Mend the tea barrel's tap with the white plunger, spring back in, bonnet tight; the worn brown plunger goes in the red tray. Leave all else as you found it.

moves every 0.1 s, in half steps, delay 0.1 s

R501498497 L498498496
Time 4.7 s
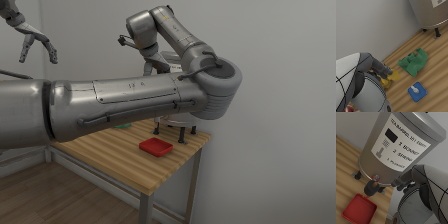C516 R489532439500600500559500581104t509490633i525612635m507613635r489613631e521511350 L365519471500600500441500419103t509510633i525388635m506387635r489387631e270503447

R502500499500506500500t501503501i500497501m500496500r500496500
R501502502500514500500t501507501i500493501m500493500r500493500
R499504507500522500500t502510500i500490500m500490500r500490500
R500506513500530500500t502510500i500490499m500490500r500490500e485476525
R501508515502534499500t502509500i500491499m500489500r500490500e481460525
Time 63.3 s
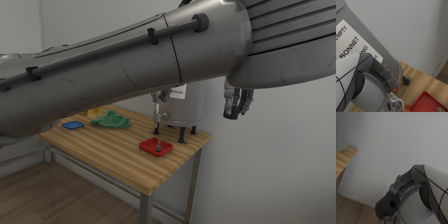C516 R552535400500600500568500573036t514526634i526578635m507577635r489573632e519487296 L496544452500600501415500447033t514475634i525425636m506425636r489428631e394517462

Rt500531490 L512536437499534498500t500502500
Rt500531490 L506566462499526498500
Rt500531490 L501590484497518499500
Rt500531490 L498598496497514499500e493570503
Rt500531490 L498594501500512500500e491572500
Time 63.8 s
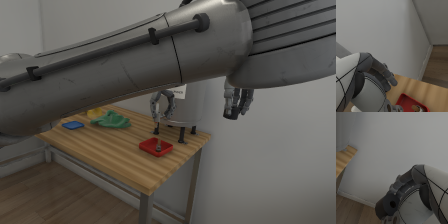C516 R552535401500600500568500573036t514526634i526578635m507577635r489573632e519487296 L499560443500600500406500466038t514477634i525422636m506422636r489422631e394526462

Rt500531490 L496576500500510500500e493554499
Rt500531490 L495552498499508498500e493538499
Rt500531490 L496526500
Rt500531490 L498506501
Rt500531490m499489497
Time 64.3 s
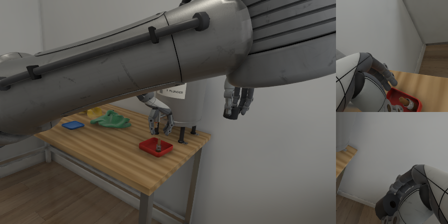C516 R552535400500600500568500573036t514526634i526578635m507577635r489573632e519487296 L499576443500600500404500473038t514477634i525422636m506422636r489422631e392539462

Rt500531490 L497498499
Rt500531490
Rt500531490
Rt500531490 L496496500
Rt500531490 L494496501
Rt500531490
Rt500531490
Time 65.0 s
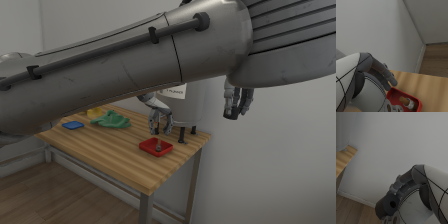C516 R552535400500600500568500573036t514526634i526578635m507577635r489573632e519487296 L498575443500600500404500472038t514477634i525422636m506422636r489422631e392539462

Rt500531490
Rt500531490
Rt500531490 L499508498t501495500i500504500m500504500r500504500
Rt500531490 L501526497t501493499i500503499m500502499
Rt500531490 L501540497t502483496i499509498m500505498
Rt500531490 L499546498t500499500i500502500m500502500
Rt500531490 L497544499t500494499i499503500m500502500
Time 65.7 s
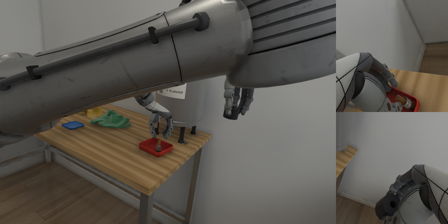C516 R552535400500600500568500573036t514526634i526578635m507577635r489573632e519487296 L499582443500600500404500472021t516465632i525429634m506426634r489426631e391543461

Rt500531490 L497540499t499507502i500498501m500499501
Rt500531490 L497528499m500500501
Rt500531490 L497512499
Rt500531490
Rt500531490 Lm500500499
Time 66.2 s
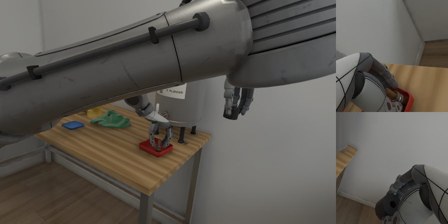C516 R552535401500600500568500573036t514526634i526578635m507577635r489573632e519487296 L499590443500600500404500472027t515471634i524427635m506427636r489426631e391546461

Rt500531490
Rt500531490 Lt501496500i500503500m500505500r500504500
Rt500531490 Lt501494500i500504500m500504500r500505500
Rt500531490 Li500505500m500505500r500505500
Rt500531490 Lt501495500i500505500m500505500r500505500
Rt500531490 Lt501496500i500505500m500505500r500505500
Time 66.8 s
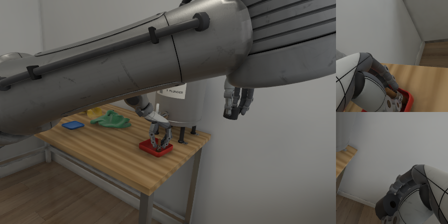C516 R552535400500600500568500573036t514526634i526578635m507577635r489573632e519487296 L499590443500600500404500472017t516466634i525432635m506433635r489432631e391546461

Rt500531490 Lt501496500i500505500m500505500r500505500
Rt500531490 Lt500498500i500501500m500501500r500506500
Rt500531490 Lt501493498i500502499m500501499
Rt500531490 L497486499500498500500
Rt500531490 L497462499500492500500t501491498i500505499m500503499r500502500
